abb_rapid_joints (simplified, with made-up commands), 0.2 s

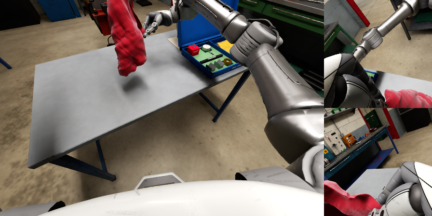R joints 81 36 -51 55 136 -69 9, 738 -10 1016, -60 66 -45, 74 67 0, 0, tips 17 41 135, 19 55 136, 7 48 67, -11 47 60. L joints 111 37 -49 55 124 -109 -46, 637 63 1243, 3 8 -100, 32 94 9, 0, tips 17 -44 135, 18 -58 136, 7 -48 68, -11 -46 60. Torso joints 582. Base. Head -8 54. Camera 129 -11 1270, 58 -8 -81, -14 -99 0
T_ROB_R: MoveAbsJ [80.5,36.3,-50.7,54.9,135.6,-69.2,8.7], v10, fine, tool0;
T_ROB_R: g_MoveTo 0.0;
T_ROB_R: Set_thumb [16.9,41.5,135.3];
T_ROB_R: Set_index [18.5,55.0,135.6];
T_ROB_R: Set_middle [6.6,48.4,67.4];
T_ROB_R: Set_ring [-10.8,46.9,60.1];
T_ROB_L: MoveAbsJ [110.9,37.5,-48.7,54.6,124.2,-109.0,-45.9], v10, fine, tool0;
T_ROB_L: g_MoveTo 0.0;
T_ROB_L: Set_thumb [17.3,-43.8,135.1];
T_ROB_L: Set_index [17.6,-57.6,136.2];
T_ROB_L: Set_middle [7.1,-48.4,68.0];
T_ROB_L: Set_ring [-10.7,-46.2,60.2];
Set_torso [581.7];
Set_base [0.0,0.0,0.0];
Set_head [-7.8,53.9];

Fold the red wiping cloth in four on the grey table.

T_ROB_R: MoveAbsJ [85.7,39.5,-54.5,54.3,128.9,-68.9,8.2], v300, fine, tool0;
T_ROB_R: Set_thumb [21.9,81.4,115.2];
T_ROB_R: Set_index [25.5,18.4,114.3];
T_ROB_R: Set_middle [6.6,48.4,67.8];
T_ROB_R: Set_ring [-10.8,46.3,60.5];
T_ROB_L: MoveAbsJ [109.3,38.8,-50.1,55.3,122.0,-104.6,-42.2], v150, fine, tool0;
T_ROB_L: Set_thumb [22.3,-82.5,115.1];
T_ROB_L: Set_index [25.6,-19.2,114.1];
T_ROB_L: Set_middle [7.1,-48.1,68.0];
T_ROB_L: Set_ring [-10.7,-45.8,60.4];
Set_head [-7.9,53.8];
